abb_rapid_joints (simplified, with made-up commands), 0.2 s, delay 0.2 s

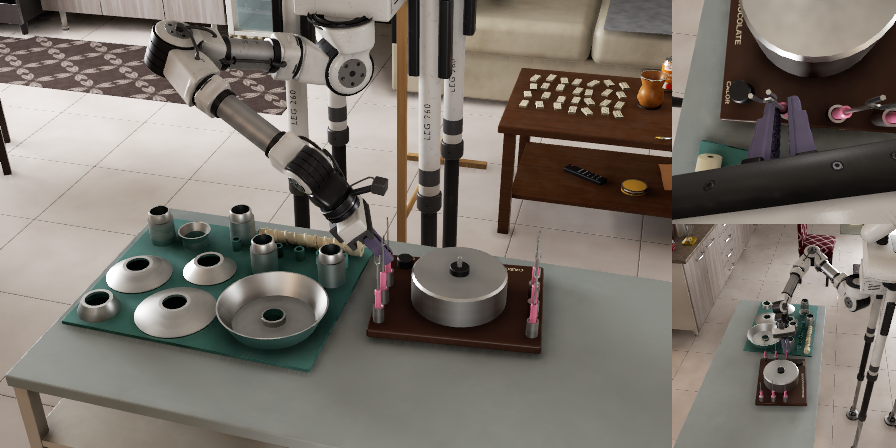R joints 50 108 -106 127 -52 42 -58, 570 183 88, -21 53 -82, 93 37 0, 9. Torso joints 668. Base. Camera 1915 576 1024, -80 -29 -53, -32 95 -4
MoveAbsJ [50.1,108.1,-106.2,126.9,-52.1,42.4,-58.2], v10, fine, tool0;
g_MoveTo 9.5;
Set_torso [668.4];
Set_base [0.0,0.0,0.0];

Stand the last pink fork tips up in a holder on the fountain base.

MoveAbsJ [49.5,108.4,-107.4,126.8,-52.0,41.4,-58.7], v30, fine, tool0;
g_MoveTo 0.0;
Set_torso [666.9];
Set_base [-0.1,0.1,0.0];
